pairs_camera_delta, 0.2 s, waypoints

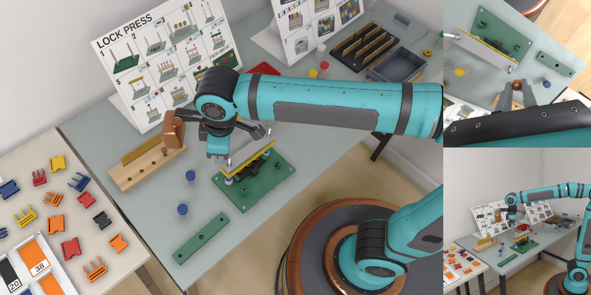R -4 18 908, 0 54 84, -9 84 -53, 20. Camera 949, 0 -54 -84

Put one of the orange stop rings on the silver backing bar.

position x=+24 y=-8 z=+6 rotation rx=+0.2 ry=+0.5 rz=+0.0 grip=-20
